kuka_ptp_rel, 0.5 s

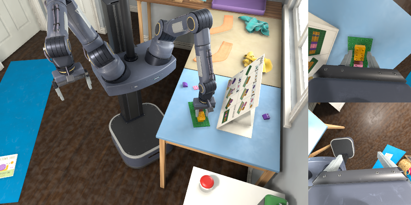R joints 9 -10 -11 102 -21 81 -18, 300 -401 1182, 0 0 -100, 0 -100 0, 110. L joints -15 58 -22 99 -4 26 -19, 475 176 829, 0 0 -100, -44 -90 0, 46. Torso joints 588. Base. Camera 1062 -450 1886, -58 32 -75, 51 86 -3

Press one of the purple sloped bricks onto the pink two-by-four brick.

L: PTP_REL {A1 -2.82, A2 -9.72, A3 -2.90, A4 0.86, A5 0.41, A6 8.88, A7 2.93}
L: GRIP(55.6)
